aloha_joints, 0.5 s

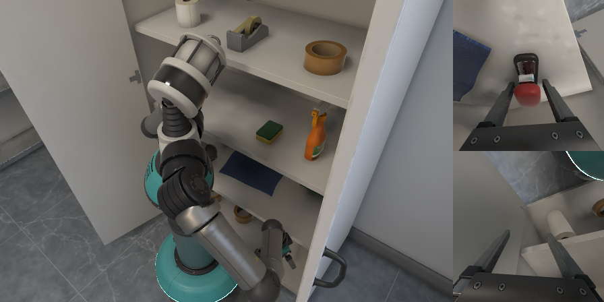R joints 40 37 -94 100 23 -59 66, 329 -89 45, 30 7 -95, -29 96 -2, 80. L joints -42 32 2 97 -8 -68 121, 63 476 17, -8 59 -80, -99 -16 -2, 60. Torso joints 46. Camera 94 -660 1170, 4 72 -70, 99 -10 -4
[-0.737, 0.560, 0.039, 1.690, -0.148, -1.181, 2.118, 0.75, 0.706, 0.648, -1.645, 1.749, 0.406, -1.037, 1.157, 1.00, 0.046]

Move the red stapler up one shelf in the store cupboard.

[-0.737, 0.560, 0.039, 1.690, -0.148, -1.181, 2.118, 0.56, 0.706, 0.648, -1.645, 1.749, 0.406, -1.037, 1.157, 1.00, 0.046]
